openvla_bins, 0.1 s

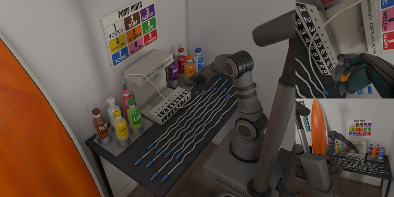R 266 -68 1476, 39 42 82, -74 -39 55, 24, tips 12 21 105, 20 58 105, 6 58 105. Base. Camera 1072, -11 -78 -62

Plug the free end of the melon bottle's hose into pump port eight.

137 123 147 118 124 134 77 128 128 128 128 128 128 128 128 128 128 128 128
